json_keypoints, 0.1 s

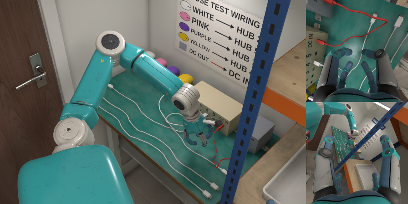R 338 -195 379, 20 97 -15, 97 -21 -9, 126, tips 0 -73 123, 72 0 123, 0 72 123, -72 0 123. L 480 276 82, 30 -10 -95, -7 -99 8, 35, tips 0 24 123, 24 0 123, 0 -24 123, -25 0 124. Base. Camera 31 -413 1011, 26 68 -68, 93 -37 0
{"right": {"points": [314.8, -311.3, 397.8, 267.1, -179.7, 386.1, 409.3, -210.5, 372.8], "thumb": [0.0, -72.6, 123.2], "index": [72.4, 0.0, 123.3], "middle": [0.0, 72.4, 123.3], "ring": [-72.4, 0.0, 123.3]}, "left": {"points": [443.7, 287.1, 196.2, 477.7, 248.2, 84.4, 481.7, 302.8, 80.1], "thumb": [0.0, 24.0, 123.3], "index": [24.1, 0.0, 123.3], "middle": [0.0, -24.3, 123.4], "ring": [-24.6, 0.0, 123.5]}, "base": [0.0, 0.0, 0.000]}

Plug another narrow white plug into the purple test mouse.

{"right": {"points": [314.9, -311.2, 397.8, 267.2, -179.6, 386.0, 409.4, -210.4, 372.8]}, "left": {"points": [450.4, 287.9, 178.4, 472.7, 238.8, 67.7, 484.0, 292.1, 60.0], "index": [24.4, 0.0, 123.4], "middle": [0.0, -24.2, 123.4], "ring": [-24.4, 0.0, 123.6]}, "base": [-0.1, 0.0, 0.000]}
